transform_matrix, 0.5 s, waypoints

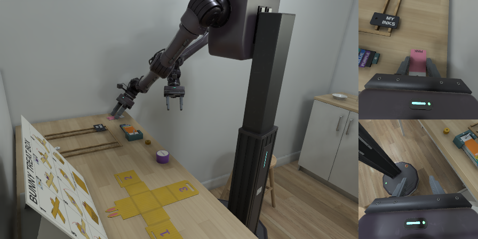R 338 85 905, -51 42 -75, 63 78 1, 59. L 592 295 836, 13 65 -75, 98 -19 1, 45. Base. Camera -582 1044 1379, 63 -68 -38, -72 -69 5
right matrix: -0.583 0.629 -0.515 0.338 0.466 0.778 0.422 0.085 0.666 0.006 -0.746 0.905; gripper: 0.059
left matrix: 0.137 0.982 0.130 0.592 0.734 -0.189 0.652 0.295 0.665 0.006 -0.747 0.836; gripper: 0.045
base: 0.000 0.000 0.000

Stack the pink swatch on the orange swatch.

right matrix: -0.577 0.629 -0.522 0.337 0.467 0.778 0.421 0.085 0.670 -0.001 -0.742 0.905
left matrix: 0.194 0.965 0.176 0.582 0.723 -0.262 0.640 0.299 0.663 0.003 -0.748 0.863; gripper: 0.032
